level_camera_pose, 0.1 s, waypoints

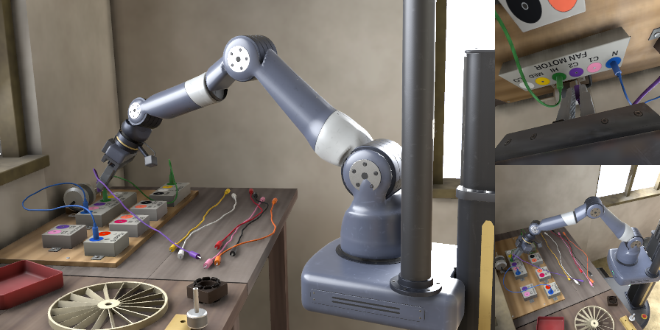R -388 359 1579, -57 81 13, -19 2 -98, 11. Base. Camera 458, -1 20 98, 100 4 0
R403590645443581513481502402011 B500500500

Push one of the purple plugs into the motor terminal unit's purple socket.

R403594644441580512480500402000 B501500501
